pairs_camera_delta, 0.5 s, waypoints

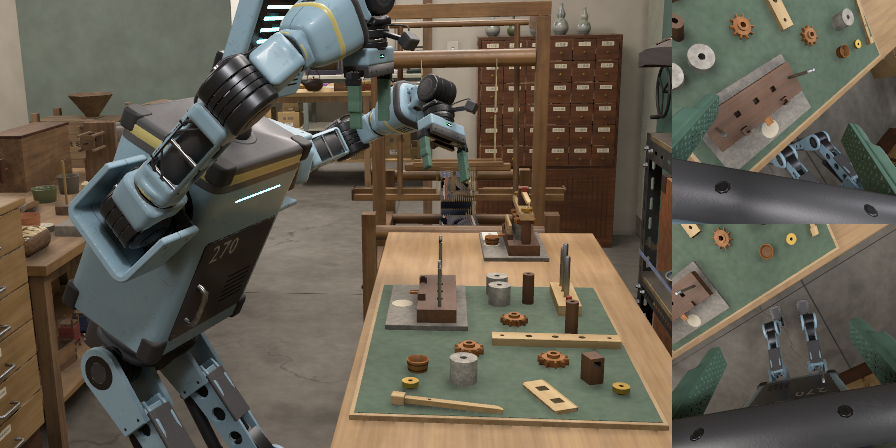R 60 -186 1516, 3 97 24, -44 23 -87, 110. L 250 -122 1957, 6 91 -40, -77 -22 -60, 110. Base. Camera 671, -3 -97 -24

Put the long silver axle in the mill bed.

R: position x=+0 y=+0 z=+0 | L: position x=-10 y=+52 z=-46 rotation rx=+24.2 ry=+4.8 rz=+4.7 | base forward=+0 left=+0 turn_left=+0.0
